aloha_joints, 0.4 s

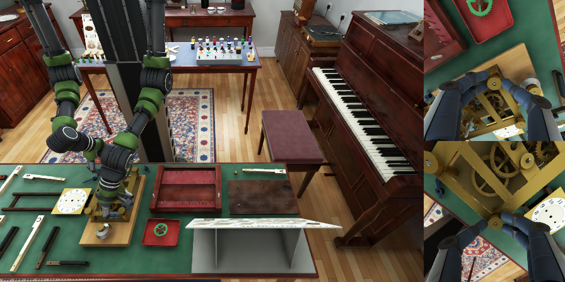R joints -19 0 86 35 -106 62, 389 -53 907, 1 0 -100, 77 -64 0, 23, tips 0 -20 146, 12 20 146, -12 20 146. L joints -14 13 70 17 -47 152, 582 70 907, -1 1 -100, 82 -57 -1, 24, tips 0 21 145, 12 -19 146, -12 -20 146. Torso joints 817. Base. Camera 980 401 1655, -71 0 -71, 1 100 -1
[-0.249, 0.231, 1.227, 0.300, -0.827, 2.655, 0.19, 0.000, 0.021, 0.145, 0.012, -0.019, 0.146, -0.012, -0.020, 0.146, -0.327, 0.005, 1.505, 0.607, -1.856, 1.086, 0.18, 0.000, -0.020, 0.146, 0.012, 0.020, 0.146, -0.012, 0.020, 0.146, 0.817, 0.000, 0.000, 0.000]

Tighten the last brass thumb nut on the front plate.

[-0.259, 0.225, 1.235, 0.253, -0.797, 2.745, 0.17, 0.000, 0.023, 0.145, 0.012, -0.016, 0.146, -0.012, -0.018, 0.146, -0.329, 0.019, 1.489, 0.593, -1.893, 1.037, 0.12, 0.000, -0.014, 0.144, 0.012, 0.016, 0.146, -0.012, 0.016, 0.146, 0.817, 0.000, 0.000, 0.000]
